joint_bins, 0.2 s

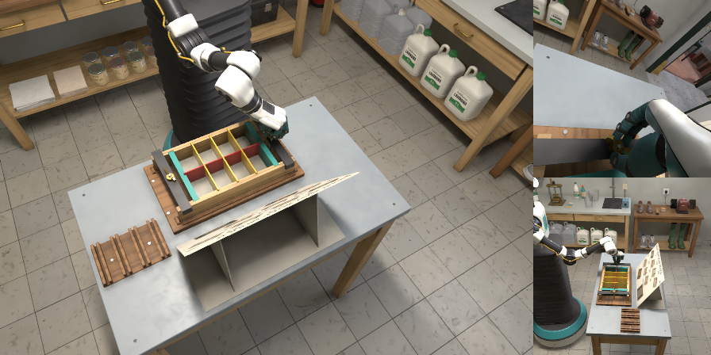R joints 39 -3 82 26 -93 -44, 588 -125 101, 1 0 -100, 61 79 1, 12, tips 14 32 125, 24 60 125, 6 59 125, -10 43 56, -22 42 51. Torso joints 391. Base. Camera 1154 -610 970, -43 36 -83, 60 80 4

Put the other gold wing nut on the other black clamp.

128 128 128 128 128 128 1 127 123 130 129 131 129 128 130 129 128 128 128 128 128 128 128 128 128 128
